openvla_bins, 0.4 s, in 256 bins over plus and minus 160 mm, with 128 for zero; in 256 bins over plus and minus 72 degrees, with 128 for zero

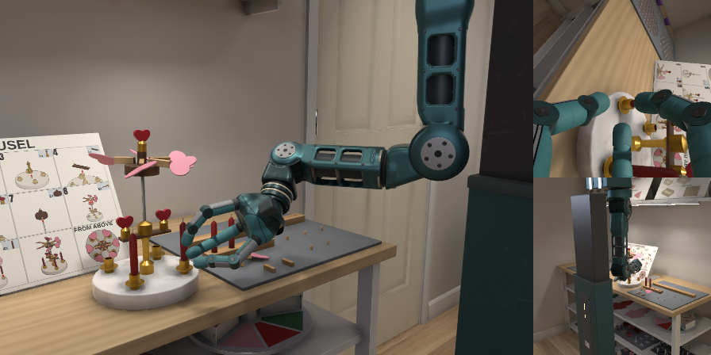R -117 120 769, -85 44 -29, -52 -63 57, 27, tips 0 -22 152, 19 11 152, -18 11 152. Base. Camera 1162, 0 -98 -18

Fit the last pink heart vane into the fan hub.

139 123 139 161 87 143 47 128 128 128 128 128 128 128 128 128 128 128 128
